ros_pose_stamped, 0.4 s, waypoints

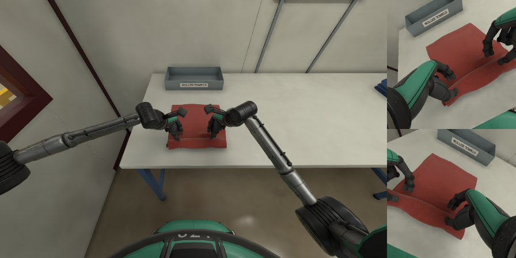R 490 -81 854, -17 27 -95, 99 4 -16, 24, tips 15 27 124, 24 66 125, 6 66 125, -10 40 66, -21 39 59. L 478 64 852, -17 -28 -95, -99 6 16, 24, tips 15 -27 124, 24 -66 125, 6 -66 125, -10 -41 66, -21 -39 59. Base. Head 0 46. Camera 114 0 1339, 64 0 -77, 0 -100 0
right_pose: {position: {x: 0.4901, y: -0.0814, z: 0.8543}, orientation: {x: -0.690, y: -0.706, z: -0.038, w: 0.155}}
right_gripper: {position: 0.0243}
right_thumb: {thumb_x: 0.0153, thumb_y: 0.0270, thumb_z: 0.1244}
right_index: {index_x: 0.0239, index_y: 0.0664, index_z: 0.1253}
right_middle: {middle_x: 0.0062, middle_y: 0.0663, middle_z: 0.1251}
right_ring: {ring_x: -0.0102, ring_y: 0.0399, ring_z: 0.0664}
right_little: {little_x: -0.0211, little_y: 0.0395, little_z: 0.0589}
left_pose: {position: {x: 0.4785, y: 0.0644, z: 0.8521}, orientation: {x: 0.684, y: -0.711, z: 0.042, w: 0.158}}
left_gripper: {position: 0.0241}
left_thumb: {thumb_x: 0.0149, thumb_y: -0.0271, thumb_z: 0.1242}
left_index: {index_x: 0.0238, index_y: -0.0661, index_z: 0.1254}
left_middle: {middle_x: 0.0064, middle_y: -0.0664, middle_z: 0.1249}
left_ring: {ring_x: -0.0098, ring_y: -0.0405, ring_z: 0.0659}
left_little: {little_x: -0.0215, little_y: -0.0392, little_z: 0.0594}
base: {forward: 0.0000, left: 0.0000, turn_left: 0.000}
head: {pan: -0.001, tilt: 0.799}

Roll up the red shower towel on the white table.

right_pose: {position: {x: 0.4822, y: -0.0819, z: 0.8543}, orientation: {x: -0.683, y: -0.718, z: -0.084, w: 0.106}}
right_gripper: {position: 0.0244}
right_thumb: {thumb_x: 0.0153, thumb_y: 0.0272, thumb_z: 0.1244}
right_index: {index_x: 0.0235, index_y: 0.0665, index_z: 0.1250}
right_middle: {middle_x: 0.0062, middle_y: 0.0664, middle_z: 0.1252}
right_ring: {ring_x: -0.0103, ring_y: 0.0401, ring_z: 0.0655}
right_little: {little_x: -0.0214, little_y: 0.0397, little_z: 0.0586}
left_pose: {position: {x: 0.4719, y: 0.0650, z: 0.8536}, orientation: {x: 0.677, y: -0.723, z: 0.088, w: 0.109}}
left_gripper: {position: 0.0245}
left_thumb: {thumb_x: 0.0148, thumb_y: -0.0267, thumb_z: 0.1241}
left_index: {index_x: 0.0238, index_y: -0.0665, index_z: 0.1253}
left_middle: {middle_x: 0.0064, middle_y: -0.0672, middle_z: 0.1251}
left_ring: {ring_x: -0.0098, ring_y: -0.0406, ring_z: 0.0658}
left_little: {little_x: -0.0209, little_y: -0.0393, little_z: 0.0587}
